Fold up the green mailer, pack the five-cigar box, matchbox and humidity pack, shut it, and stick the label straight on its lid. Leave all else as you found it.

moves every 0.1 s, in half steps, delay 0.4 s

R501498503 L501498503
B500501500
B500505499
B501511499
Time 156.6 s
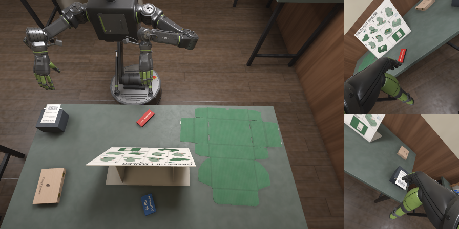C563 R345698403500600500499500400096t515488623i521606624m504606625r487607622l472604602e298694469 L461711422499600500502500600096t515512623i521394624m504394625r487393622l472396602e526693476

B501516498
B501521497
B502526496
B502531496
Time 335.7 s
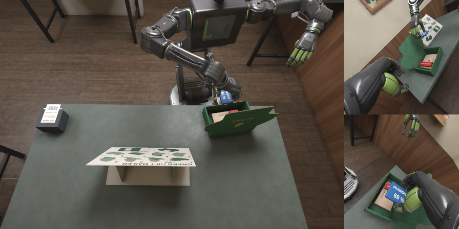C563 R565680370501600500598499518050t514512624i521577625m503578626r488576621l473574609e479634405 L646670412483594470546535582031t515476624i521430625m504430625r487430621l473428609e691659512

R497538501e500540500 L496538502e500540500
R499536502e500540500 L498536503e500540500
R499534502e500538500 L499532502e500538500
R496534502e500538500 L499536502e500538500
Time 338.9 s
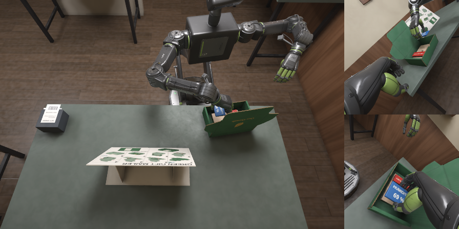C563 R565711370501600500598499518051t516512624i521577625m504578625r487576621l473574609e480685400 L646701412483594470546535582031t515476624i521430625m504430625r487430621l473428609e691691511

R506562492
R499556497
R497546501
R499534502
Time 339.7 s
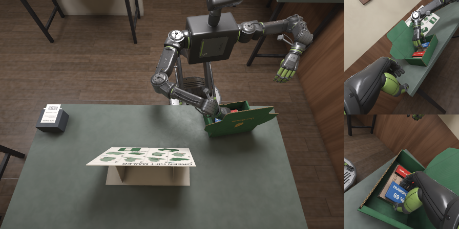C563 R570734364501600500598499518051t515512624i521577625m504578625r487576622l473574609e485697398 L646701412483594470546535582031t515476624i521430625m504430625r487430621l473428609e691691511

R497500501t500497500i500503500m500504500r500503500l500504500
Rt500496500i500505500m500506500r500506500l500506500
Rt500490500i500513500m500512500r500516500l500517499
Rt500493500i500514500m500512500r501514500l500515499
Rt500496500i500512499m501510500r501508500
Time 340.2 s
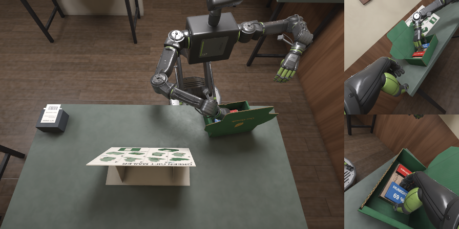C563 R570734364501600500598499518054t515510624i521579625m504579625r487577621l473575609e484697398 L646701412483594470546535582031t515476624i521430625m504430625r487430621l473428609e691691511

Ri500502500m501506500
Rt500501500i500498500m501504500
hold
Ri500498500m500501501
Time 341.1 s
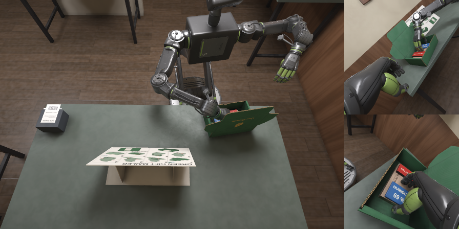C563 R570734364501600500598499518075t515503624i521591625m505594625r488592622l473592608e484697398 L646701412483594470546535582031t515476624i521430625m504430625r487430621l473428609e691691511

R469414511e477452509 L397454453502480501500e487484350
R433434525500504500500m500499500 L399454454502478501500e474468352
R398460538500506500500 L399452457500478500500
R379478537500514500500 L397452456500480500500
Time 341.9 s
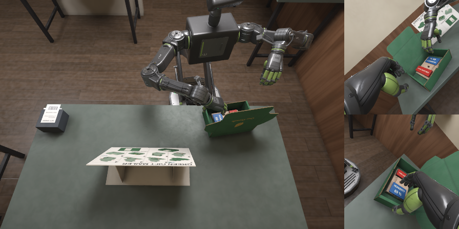C563 R553714369501600500599499514073t515503624i521591625m504591625r488592622l473592608e473688403 L613686396489594469526533591031t515476624i521430625m504430625r487430621l473428609e688685467

R377492526500528500500 L407460459500482500500
R378490524500526500500 L443474477
R386492523502524501500 L482490495499498502500
R434494516501516503500
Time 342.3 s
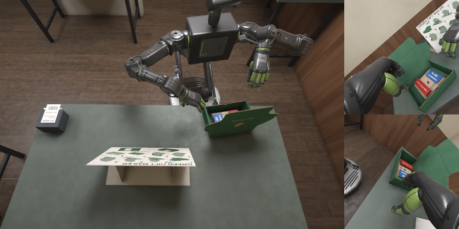C563 R525712374500600500600500495073t515503624i521591625m504591625r488592622l473592608e450689418 L591676385492595470512531594031t515476624i521430625m504430625r487430621l473428609e669672442

hold
L504500501
hold
R500498500
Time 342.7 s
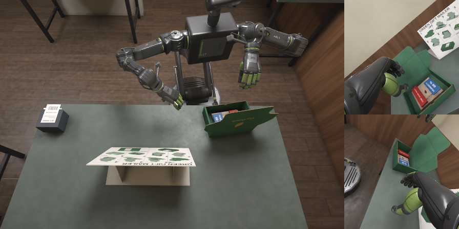C563 R499711378501600500597499475073t515503624i521591625m504591625r488592622l473592608e436691437 L581672380493595469506531595031t515476624i521430625m504430625r487430621l473428609e655665433

hold
R503496502
L502496504
hold
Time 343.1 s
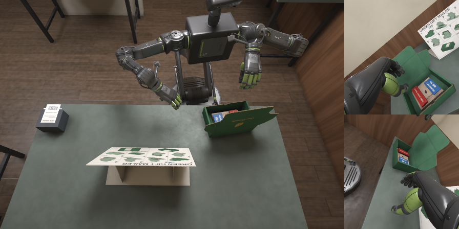C563 R498711378500600500597500474073t515503624i521591625m504591625r488592622l473592608e435691439 L581672380493595469506531595031t515476624i521430625m504430625r487430621l473428609e656665433

L502498504
hold
hold
Lt504499501i500496501m500499500
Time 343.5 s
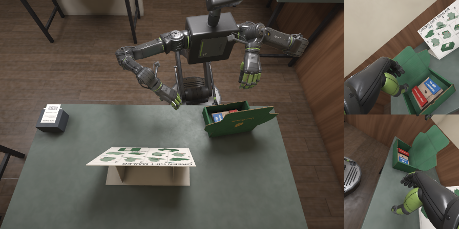C563 R499711378500600500597500475073t515503624i521591625m504591625r488592622l473592608e435691439 L581672380493595469506531595031t515476624i521430625m504430625r487430621l473428609e656665433

Lt528485498i501477500m500488503r500494502l499499500
Lt547465485i503455492m500458502r499477502l496490500
Lt546447468i505438475m500440492r496447492l493477496
Lt519441457i504456477m500435475r495437478l490462485
Lt493451462i502477484r497457479l492463479
Lt487474479i501492493r499482487l495474481
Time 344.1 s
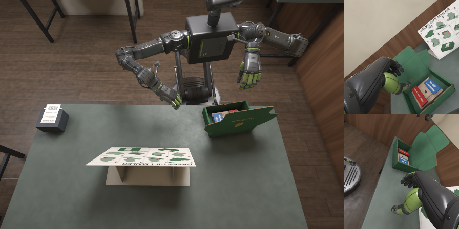C563 R499711378500600500597500475073t515503624i521591625m504591625r488592622l473592608e435691439 L581672381493595469506531595035t533469625i522415626m504422628r487426623l472427609e656665434

Lt491490493i501494494m501494493r500492492
Lt495498500i500497496
Rt505503501i501503500m500501500 Lt497498500i500497497r500496496
Rt531520499i502515497m500510500r499503500l499501500 Lm500499499
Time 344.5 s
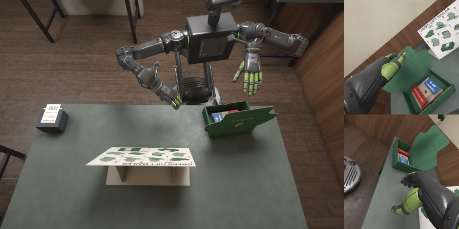C563 R499711378500600500597500475073t515503624i521591625m504591625r488592622l473592608e435691439 L581672381493595469506531595029t561399575i526360601m504349605r483361603l461381590e656665434

Rt553545487i503529490m500532497r498517498l497505498 Li500500499
Rt550568468i504543477m500544489r497531493l492518490 Lt501500500
Rt517576455i504536475m501547479r496545479l490525483 Lt499500500
Rt488559462i503520483m501526484r497534479l491524481 Lt500501500
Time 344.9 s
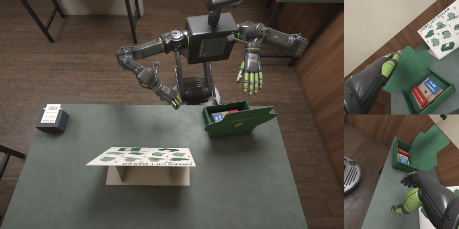C563 R499711378500600500597500475072t525508626i522596625m504594626r488592622l473593608e435691439 L581672381493595469506531595030t556396574i527356597m505347602r483355598l461378586e656665434

Ri501507492m501511491l495513488 Lt497499500
Rt489510494i501503497m500506493r499506493l497506493 Lt500499500
Rt493504499l499502497
Rl499503496 L503498478504500501500
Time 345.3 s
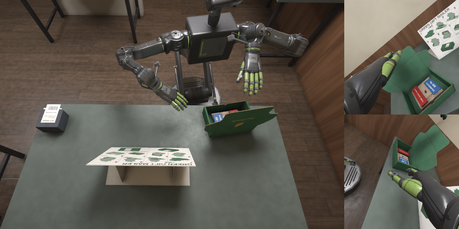C563 R499711378500600500597500475044t575583587i526639602m504645611r484634609l465611597e435691439 L581672381493595469506531595030t557397574i526357597m505347602r483355597l461378586e656665434

Rt497501500m500501499 L505500431511500502500t499500500
L505504400515500503500t499500500e463504476
L505506392518500502500
L505508407515500503500
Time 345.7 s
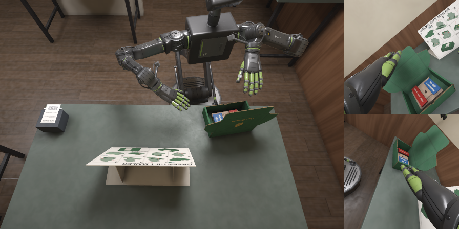C563 R499711378500600500597500475030t557603575i527644597m504653602r482644598l461621587e435691439 L581672380493595469506531595029t556396574i526357597m505347602r483355598l461378586e656665434

L503516430511500502500
L502522461506500502500
L501530488
L502534508
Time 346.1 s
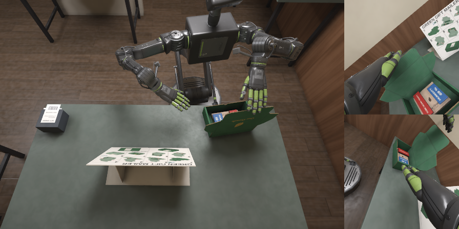C563 R499711378500600500597500475030t555604575i527644597m504654602r482645597l460623585e435691439 L582673359492598482506519598029t555396574i526357597m505347602r483355598l461378586e648666429

L500532522496500499500
L498530528491500499500
L497530534485500497500
L497538534481500497500e533518512
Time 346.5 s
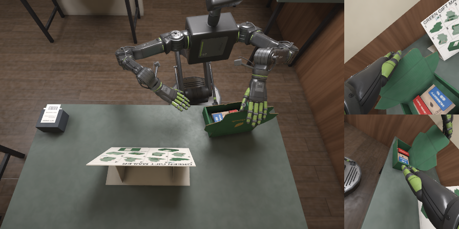C563 R499711378500600500597500475030t555604575i527644597m504654602r482645597l460623585e435691439 L582679352491599486506515599029t555396574i526357597m505347602r483355598l461378586e643669425

L498548528477500494500t500501503
L498558521478500493500t500502505
R503498499 L499566512484498492500t499503507
L502578501487498491500t499504508r500499499l499501501
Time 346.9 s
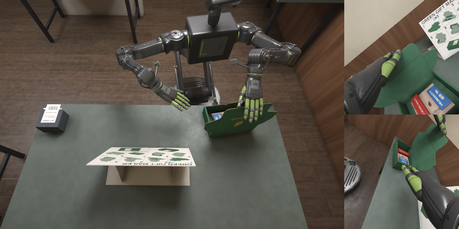C563 R499711378500600500597500475030t555604575i527644597m504654602r482645597l460623585e435691439 L581684358491596475506525597027t556394570i526357597m505347602r483355598l461378586e649673427

L503582492479498491500t498504509r499499498
L505562489470498492500t498503507r500501501
L505550489462500492500t497502506r500502501
Re499500502 L504544483457500493500t497501503e506550499
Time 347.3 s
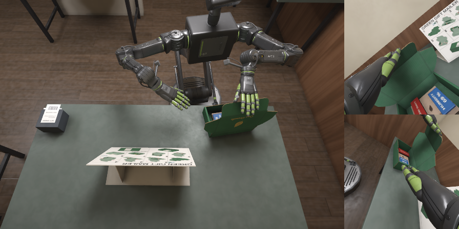C563 R499710379500600499597500475030t555604575i527644597m504654602r482645597l460623585e435691438 L580692362494589455507545589027t557394569i526357597m505347602r483355597l461376584e656678429

Re500498500 L504542479454498493500t499499498r500499498e501554498
L506540473454498493500t501499497r500499497e494562498
L507538468454500493500t501498497r499499496e493564500
L508534467456500494500t500498497e488556499
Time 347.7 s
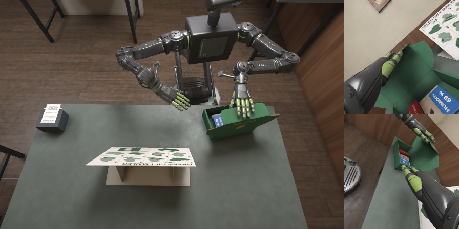C563 R499711378500600500597500474030t555604575i527644597m504654602r482645597l460623585e435691438 L581704358499575434510566575031t555398578i526357597m505347602r483356599l460377585e659689429

L507532464458500494500r500500497e488550499
L506524473467500495500i500501502r500499500
L504514486t500500501l501501502
L499496512506500502500i501501502
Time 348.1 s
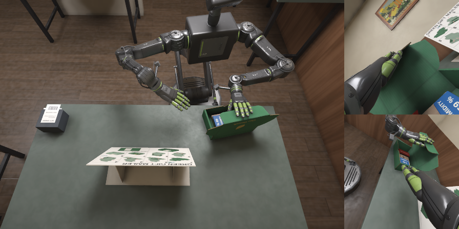C563 R499711378500600500597500475030t555604575i527644597m504654602r482645597l460623585e435690439 L582710352503548412515587548030t556397575i526357596m505347602r482356598l460377584e658701429

L495472547526500505500l501503504
L496456574539500507500i501501501e518452505
L500454589548500508500l501502502e520440506
L518462589549502506500i500500499e529440517
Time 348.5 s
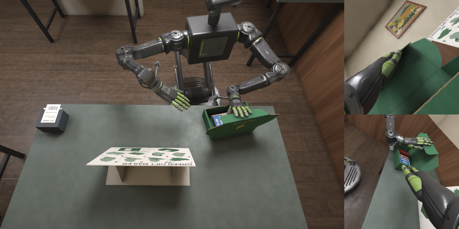C563 R499711378500600500597500475030t555604575i527644597m504654602r482645597l460623585e435691439 L583713347505531405518593532030t556396574i526356596m505346602r482354597l459375583e656709429

L540474580544508503500e555450539
Re500504500 L568486560535514502500l499500499e581462573
L593498541526520501500e600476610
L611504528522522500500
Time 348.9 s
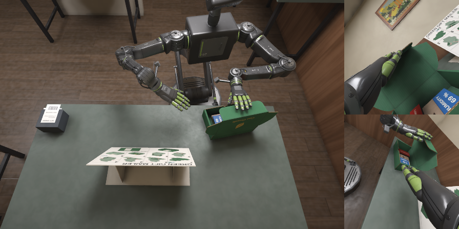C563 R499711378500600500597500475030t555604575i527644597m504654602r482645597l460623585e435690439 L582706364502558419513581558029t556396575i527357597m505346602r482355597l461378587e660700431

L616506525520524499500i499500501l500501501
L611506521518524498500l500499500
L605506520518522498500l500499500
L600508519517522499500l500499499
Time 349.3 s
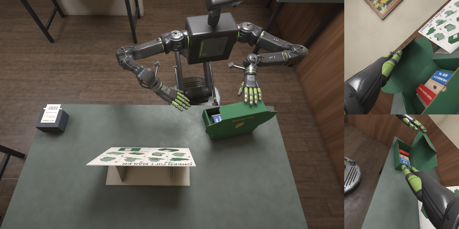C563 R499711378500600500597500475030t555604575i527644597m504654602r482645597l460623585e435691439 L598704376493576435521565573030t556396575i528356596m505346602r482355597l460378585e677692446

L594506517516520501500
L590502517514518500500i500501501
L594504517516520498500
L602506520518524498500
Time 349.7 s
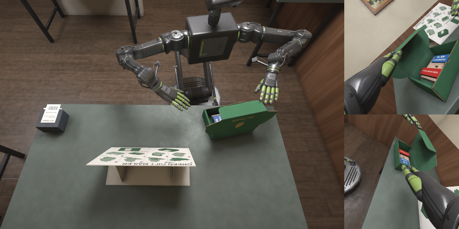C563 R499711378500600500597500475030t555604575i527644597m504654602r482645597l460623585e435691439 L621706382485584447535554576031t556396575i527355596m505346601r482355597l460377585e691690476

L577504518513522499500
L532498509
hold
hold
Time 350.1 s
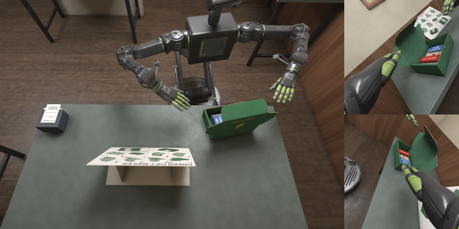C563 R499711378500600500597500475030t555604575i527644597m504654602r482645597l460623585e435691439 L645708387477590462548544576030t556396575i527357597m505346602r482355597l460377585e693691492

hold
hold
hold
L498500499
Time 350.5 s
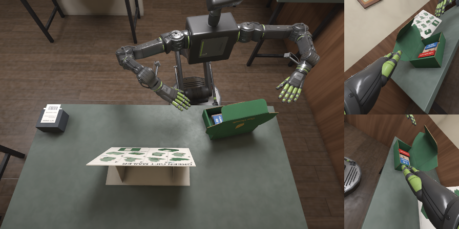C563 R499711378500600500597500475030t555604575i527644597m504654602r482645597l460623585e435691439 L649708388476590465552543574030t556396575i527357597m505346602r482355597l460377585e693691493

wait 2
R508498498 L503502499503500499500
R549500492506498506500 L514518493505506496500
R592504485511496512500 L527532484510512492500
R615504478513496513500e563482410 L533538476510512492500
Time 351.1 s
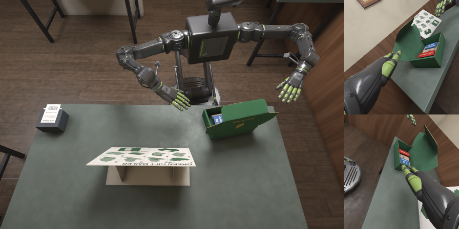C563 R499711378500600500597500475030t555604575i527644597m504654602r482645597l460623585e435691439 L649708388476590465552543574030t556396575i527357597m505346602r482355597l460377585e693691492

R615504478512496515500e573476412 L529536471509512494500
R610506482510496514500e582478417 L518528466506510494500
R607510485511496512500e585484427 L508520460503508495500
R597518488509498511500e585488437 L501510452501508498500
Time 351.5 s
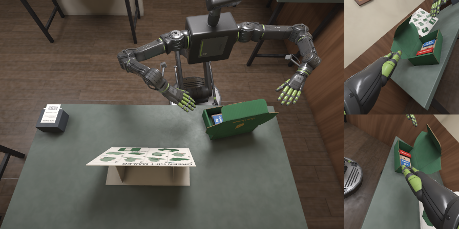C563 R509711377496600504597505476030t555604575i527644597m504653602r482645597l460623585e441690430 L652712387477593470556538573030t556396575i527357597m505346602r482355597l460377585e693691489

R588526491507500512500e579490450 L495506446499506502500
R577538493507502512500 L493504445497506501500
R567546497505502511500 L493504445497506501500
R554550498503502509500 L488502449497506501500
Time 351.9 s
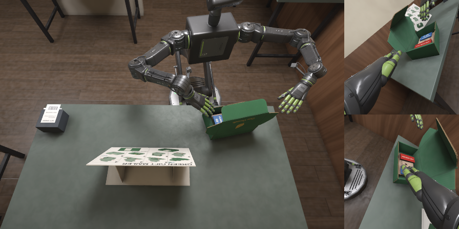C563 R534713373485598513596518480030t555604575i527644597m504653602r482645597l460623585e459685411 L656719379479595476563532571030t556396575i527357597m505346602r482355597l460377585e692692479

R540550501503502509500 L483504457497508501500
R521546502 L475500466497510501500
R505544503501502503500 L468498476499512502500
R492542504 L463498483500514500500
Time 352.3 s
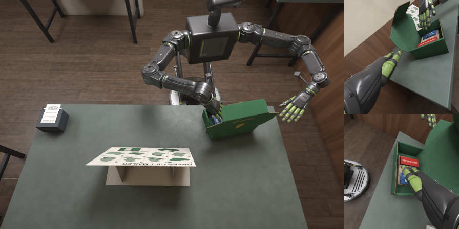C563 R551721372475595518594528480030t555604575i527644597m504653602r482645597l460623585e475685402 L656720367476594477567533567030t556396575i527357597m505346602r482355597l460377585e688693466

R485540504 L461498491498514499500
R488536504r500500501 L466498511500508500500
R493528503m497496505r499499502 L473500533e518496527
Rm496493509r499497504 L477500545500494500500e527490547
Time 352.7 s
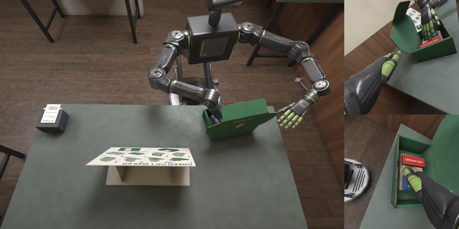C563 R557732372471594520592533480030t555604575i527644597m505654601r482645597l460623585e481689399 L651721359474594478571535561030t556396575i527357597m505346602r482355597l460377585e683694456

Rm495492510r498498502 L473500547500488500500
Rm494492510 L468500544500484500500
Rm494493508r498498503 L463498538500482500500i502499499
Rm494492509r498496504 L457498532500482500500i503499498
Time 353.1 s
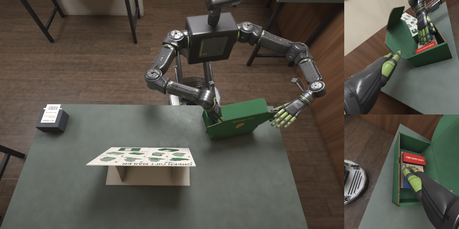C563 R556735372477596518594527478032t555604575i527644597m508658595r484647595l460623585e477691401 L643721361473594480575534557030t556396575i526357597m505346602r482355597l460377585e683694455

Rm494492509r498497503 L452498528499482497500
Rm494490512r499496503 L448500520499482497500i505498497
Rm494490512r499497503 L445500511501482498500i506498498
Rr500497504 L443498503500480500500
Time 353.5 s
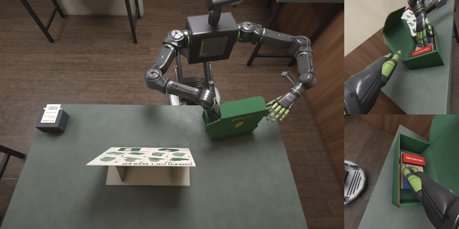C563 R556735372478596517594526478032t555604575i527644597m507657597r483647596l460623585e476692401 L637721370475594476567534565029t556396575i524358598m505346602r482355597l460377585e688692466

Rm494489512r500496504 L446498498498482499500i507499498e490476479
Rm494490511r500497503 L462500496499490497500i506498498e492478483
Rm494490511 L484500494501502496500i503499498m506499499e497494491
R492524502m494489511r501497504 L521502497502518497500i498500501m507498498
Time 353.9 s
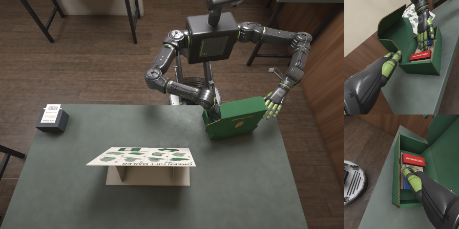C563 R556735372478596517594526479031t555604575i527644597m505656598r482645597l460623585e477692401 L627721375479594473556534575029t556396575i523358598m505346602r482355597l460377585e689689470

Rm494487513 L552500501502530497500i496501502m507497498
Rr501497504 L569496515503530495500m507498499e511528527
Rm494486514r500498503 L575492528506522494500i498500500m502500500e511518534
L577490539510516492500i500499498m500501501
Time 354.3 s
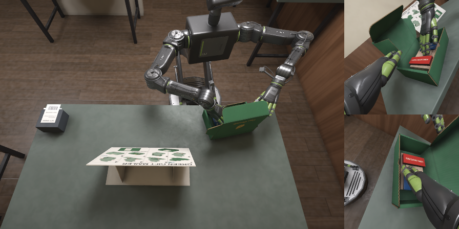C563 R556735372478596517594525479031t555604575i527644597m505656599r482644598l460623585e477692401 L621721375481594471550535579029t556396575i531356595m498348603r482355597l460377585e688687469

Rm494486514r500499501 L574486544511510488500
Rm494485515r501496504 L548492532508506491500
L518498512i500499498
Rm494484515r501499501 L501500498
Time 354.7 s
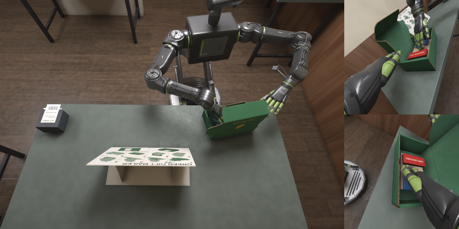C563 R556734372478596517594525479031t555604575i527644597m505656599r482644598l460623585e476692401 L636720380479595478565531570030t556396575i527356597m506346602r482355597l460377585e691691476

Rm494484515
Rm494484516
Rm494483516r501499500
L498500496
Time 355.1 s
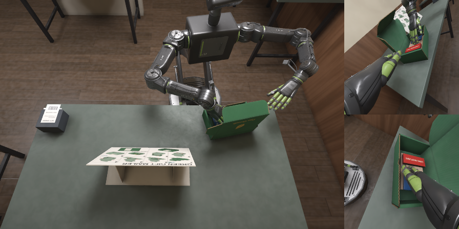C563 R556734372478596517594525479031t555604575i527644597m505655600r482644599l460623585e477692401 L645719386483597482569525568029t556396575i526358599m505346602r482355597l460377585e692691480

Rr501500500 L499500494
Rm494482517r501498502
Rr501499502
Rm494482517r501499501
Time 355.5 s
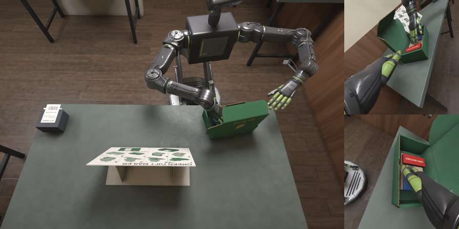C563 R556734372478596517595525479031t555604575i527644597m505655600r482644598l460623585e477692401 L645719386483597483569524568029t556396575i526359600m505346602r482355597l460377585e692690480

Rm494481517r501501500
R494516501r500501499 L481496499505502496500
R503498499 L441488502519506486500
R503478499m494481516e530472491 L408482501530512477500
R483460501505500511500e507466500 L395480502534512475500
R459446504500498500500 L398482504531512475500
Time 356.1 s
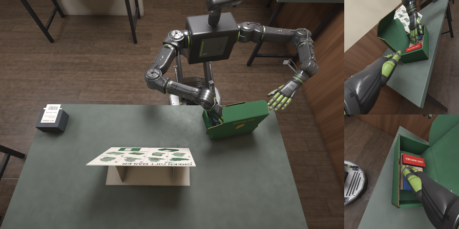C563 R557734372479596517595525479031t555604575i527644597m504655600r483644598l460623585e477692401 L645719386483597483569524568029t556396575i526359600m505346602r482355597l460377585e691690479

R434434509497498491500m503507495 L404490503527510477500e440454407
R417434509493498486500m505515489 L415502498525506481500e440460421
R407446503491498482500m505514488 L423516492520504484500
R403462493488500478500m503507493 L433528484515502488500
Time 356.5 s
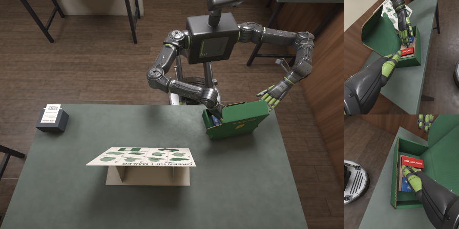C563 R557729372475595519593529480022t555604575i527644597m499638615r483645598l460623585e479688400 L629716386495600503575501566029t556396575i526359600m505346602r482356598l460377585e686684463

R401478487487504477500m502505494 L444540479511500491500
R399490483485506476500m501504495 L453546481509498494500
R396498479482506473500 L464546486506498494500
R405502470482510473500 L478544493503498495500
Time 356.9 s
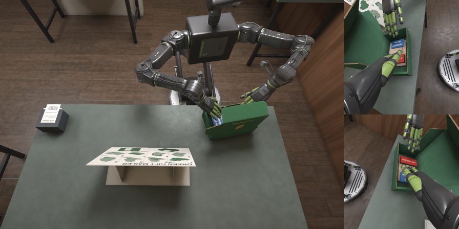C563 R540717372485598513596518480028t555604575i527644597m503650606r483645598l460623585e463686408 L611717386511597522577478560029t556396575i526359600m505346602r482355598l460377585e673676445

R421508452484514473500e461518548 L491540499502498497500
R443514433487516472500e484514523 L505540503
R469518417489516476500 L513540506
R495520407492512480500 L513544509m498502502
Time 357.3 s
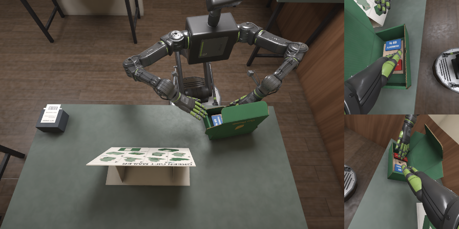C563 R518714367505600502597496476029t555604575i527644597m504651605r483645598l460623585e446692423 L600727382516594530575469558029t556396575i526359600m505346602r482355598l460377585e663678435

R523520405494502487500 L510536507m496505505
R542516405497494493500
R554514416499488497500 Lm495507509r499503504l500501501
R562508436498484499500e585492430 Lm494508510r499504505l500501502
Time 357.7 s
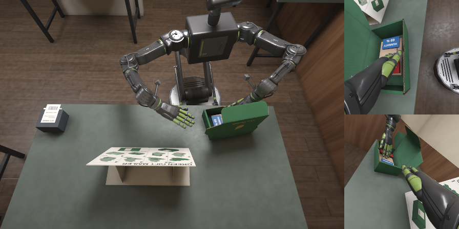C563 R506717352525596491591474467028t555604575i527644597m504650606r483645598l460623585e442695428 L599733382515595528574470560030t556396575i526359600m507343597r482354596l460377585e664681434

R568502466498480499500 Lm493509511e479496484
R562500498497480501500 Li501497495
R535500526499488502500 L504524505i501497496m492509511l499501501
R513500545500498500500 Li500498497m491510512r498504504
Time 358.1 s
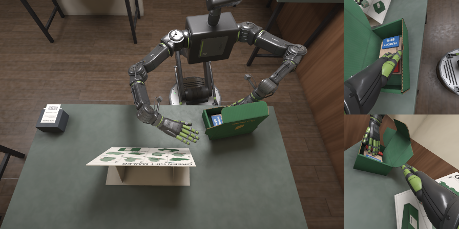C563 R514721333532594490589466470028t555604575i527644597m504650606r483645598l460623585e456699413 L600734382513596525575474560031t556396575i526359600m508342595r483353595l460376584e666682436

R504500551500508500500 Lr498504504
R508500553500514500500 Lm491510511r499505505
R514502550500516500500 Lm491511512
R523500549500518500500 Lm491512513
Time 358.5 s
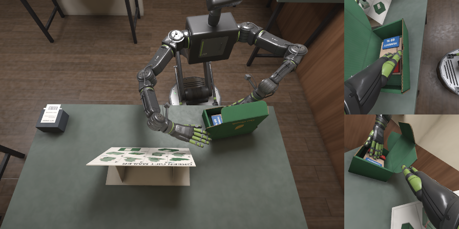C563 R526721332533594493592466482028t555604575i527644597m504650606r483645598l460623585e465698406 L600734382512596524576475560031t556396575i527358600m508343597r483353596l460377585e666682436

R529500546502518501500 Lm491512513l501500499
R536500543502518501500i504501499e471482529 Lm491513513
R542502538499518502500e483484518 Lr501504504
R548502532499518502500i505502498e493486507 Lm491513513r501504504
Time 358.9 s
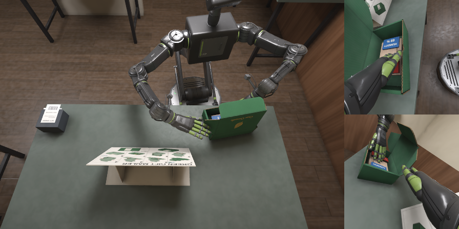C563 R527721343533594490590466473028t555604575i525643597m504650606r483645598l460623585e453700416 L599734382512596524576476560030t556396575i526359600m506344598r482355597l459377586e666682436

R554502524501520503500i506502498 Lm491514514r501504504
R548500515499516502500i507502497 Lr501504504
R532498507499506502500i506502497 Lm491515515
R502500497501492503500i502500500m504504495 L506520502r502504504
